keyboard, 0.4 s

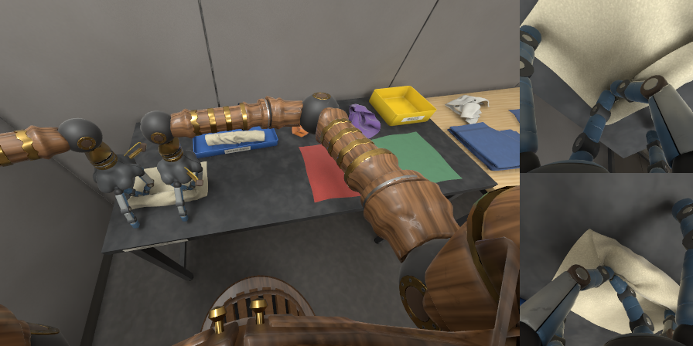R -250 623 383, 0 100 0, -100 0 -4, 0, tips 0 1 175, 116 0 177, 0 20 178, -115 0 177. L -431 625 356, 0 100 -1, 96 0 27, 0, tips 0 22 179, 116 0 177, 0 3 178, -115 0 177. Base. Head -10 54. Camera 652, 0 81 58, 100 0 0

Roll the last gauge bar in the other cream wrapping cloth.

R> f1 s1 L> f2 s1
